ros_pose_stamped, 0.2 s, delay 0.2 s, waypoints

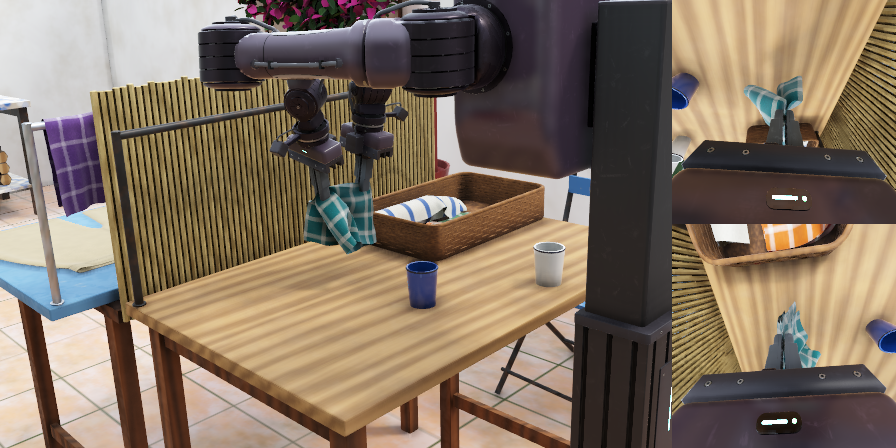R 535 -76 188, 16 3 -99, -99 0 -16, 3. L 536 33 194, 16 -26 -95, 99 0 16, 3. Camera -588 998 583, 72 -63 -29, -67 -74 -5
right_pose: {position: {x: 0.5350, y: -0.0765, z: 0.1878}, orientation: {x: -0.706, y: 0.704, z: -0.047, w: 0.068}}
right_gripper: {position: 0.0030}
left_pose: {position: {x: 0.5362, y: 0.0332, z: 0.1940}, orientation: {x: 0.706, y: 0.690, z: -0.036, w: 0.151}}
left_gripper: {position: 0.0031}

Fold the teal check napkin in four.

right_pose: {position: {x: 0.5405, y: -0.0944, z: 0.2162}, orientation: {x: -0.703, y: 0.702, z: -0.071, w: 0.084}}
right_gripper: {position: 0.0000}
left_pose: {position: {x: 0.5408, y: 0.0153, z: 0.2227}, orientation: {x: 0.706, y: 0.686, z: -0.018, w: 0.172}}
left_gripper: {position: 0.0047}
